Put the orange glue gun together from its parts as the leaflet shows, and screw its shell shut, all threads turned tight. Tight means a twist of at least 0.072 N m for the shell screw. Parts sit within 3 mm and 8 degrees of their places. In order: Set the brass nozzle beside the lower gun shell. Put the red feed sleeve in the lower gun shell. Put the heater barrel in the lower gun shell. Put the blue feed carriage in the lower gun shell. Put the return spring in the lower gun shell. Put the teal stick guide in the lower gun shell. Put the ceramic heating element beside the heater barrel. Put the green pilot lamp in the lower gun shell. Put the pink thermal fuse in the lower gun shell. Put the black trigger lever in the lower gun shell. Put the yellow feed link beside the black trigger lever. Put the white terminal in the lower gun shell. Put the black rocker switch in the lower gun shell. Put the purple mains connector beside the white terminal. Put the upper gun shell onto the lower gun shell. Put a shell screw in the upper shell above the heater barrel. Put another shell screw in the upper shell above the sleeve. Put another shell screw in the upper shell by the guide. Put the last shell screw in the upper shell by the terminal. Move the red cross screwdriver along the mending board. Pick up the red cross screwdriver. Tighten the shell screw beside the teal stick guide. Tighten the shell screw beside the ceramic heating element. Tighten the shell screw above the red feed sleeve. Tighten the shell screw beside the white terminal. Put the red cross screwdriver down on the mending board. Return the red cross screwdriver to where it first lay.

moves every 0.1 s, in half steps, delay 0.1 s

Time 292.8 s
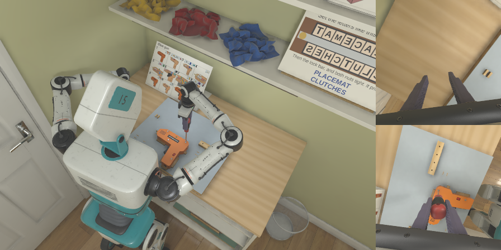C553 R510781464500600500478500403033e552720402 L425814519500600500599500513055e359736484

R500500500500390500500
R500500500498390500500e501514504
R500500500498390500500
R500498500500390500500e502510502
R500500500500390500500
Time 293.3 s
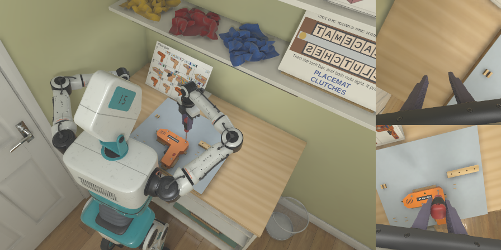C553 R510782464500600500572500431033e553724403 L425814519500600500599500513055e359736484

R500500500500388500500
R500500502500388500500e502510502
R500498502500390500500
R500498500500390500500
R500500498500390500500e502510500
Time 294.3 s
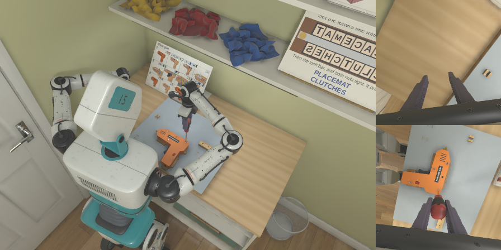C553 R510781464500600500525500597033e553730405 L425814519500600500599500513055e359736484

R500500500500388500500e500506502
R500500500500390500500
R500498500500390500500
R500500500500396500500e500506502
R500508500500426500500
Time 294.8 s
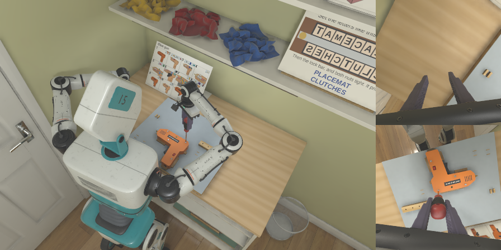C553 R510781464500600500429500571033e553732406 L425814519500600500599500513055e359736484

R500514500
R500510500500530502500
R500504500500580500500
R500504500500602500500e500494498
R500504500500606500500
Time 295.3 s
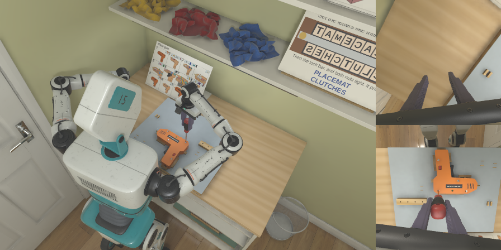C553 R510783464500600500441500581033e554733405 L425814519500600500599500513055e359736484

R500504500500608500500e500488496
R500504500500608500500
R500504500500608500500
R500504500500606500500
R500504500500606500500e500488496
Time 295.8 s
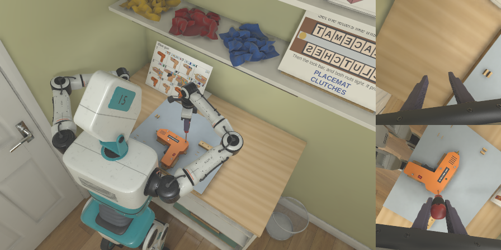C553 R510783464500600500536500593033e554731404 L425814519500600500599500513055e359736484

R500504500500608500500
R500504500500608500500
R500504502500600500500
R500504502500564500500
hold
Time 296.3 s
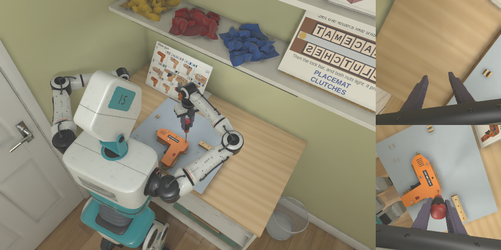C553 R510783464500600500596500527033e554729404 L425814519500600500599500513055e359736484

R500504500500504500500
hold
R500504500500508500500e500492496
R500504500500544500500
R500504500500582500500
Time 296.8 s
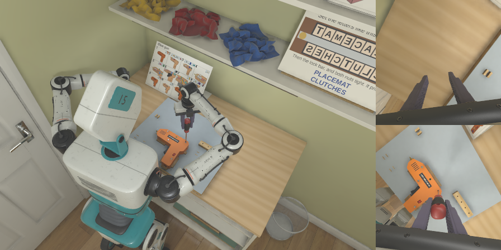C553 R510783464500600500599500517033e554727404 L425814519500600500599500513055e359736484

R500504500500602500500
R500504500500598500500e498488498
R500504500500562500500
hold
R500502500500504500500
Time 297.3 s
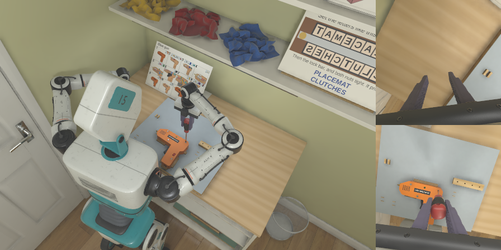C553 R510783464500600500585500448033e554725403 L425814519500600500599500513055e359736484

hold
R500502500500508500500
R500502500500544500500
R500502500500582500500
R500504500500600500500e496488500
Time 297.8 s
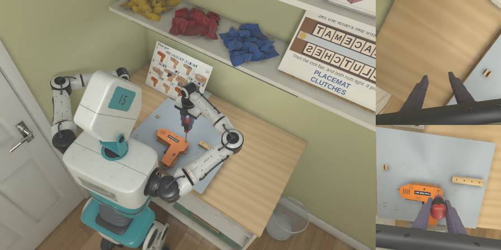C553 R510783464500600500571500430033e554725403 L425814519500600500599500513055e359736484

R500502500500598500500
R500502500500562500500
R500502500500524500500
hold
hold
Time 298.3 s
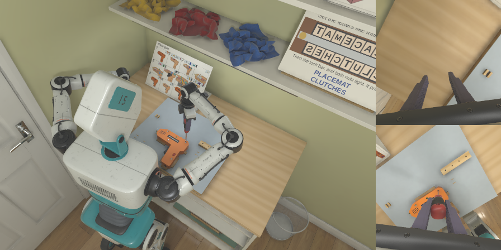C553 R510783464500600500523500403033e553723403 L425814519500600500599500513055e359736484

R500502500500488500500
R500500500500478500500
R500492500500484500500
R500480502500492500500
R498474504500486500500
